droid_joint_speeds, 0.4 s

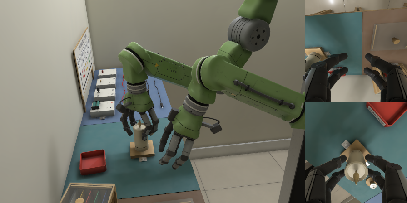R joints -13 16 11 91 107 162 163, 510 -94 77, 0 0 -100, 74 -68 0, 41, tips 18 -28 147, 18 28 147, -18 29 146, -18 -29 146. L joints -20 -45 68 90 140 108 67, 447 94 112, 42 -4 -91, 11 99 1, 38, tips 18 28 147, 18 -27 146, -18 -27 146, -18 27 146. Torso joints 728. Base. Camera 540 681 569, -9 -89 -44, -99 12 -5

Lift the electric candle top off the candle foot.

[0.00, 0.00, 0.02, -0.01, -0.03, 0.03, 0.03, 0.79, 0.000, 0.005, 0.000, 0.000, -0.004, 0.000, 0.000, -0.001, 0.003, 0.000, 0.014, 0.000, 0.00, 0.00, 0.00, 0.00, 0.00, 0.00, 0.00, 0.70, 0.000, 0.000, 0.000, 0.000, 0.000, 0.000, 0.000, 0.000, 0.000, 0.000, 0.000, 0.000, 0.000, 0.000, 0.000, 0.000]
